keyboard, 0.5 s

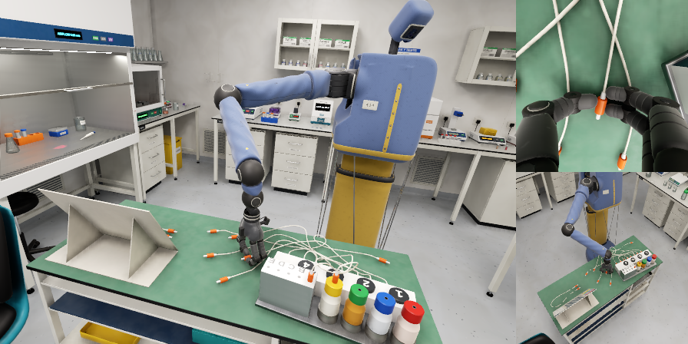R 13 715 854, 1 100 0, 58 -1 -82, 11, tips 0 -18 159, 15 15 160, -15 15 160. Base. Camera 718, 2 38 92, 100 -6 0

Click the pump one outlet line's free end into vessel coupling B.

> r3 x11 thumb 0 15 -10 index 0 -11 -8 middle 0 -13 -8
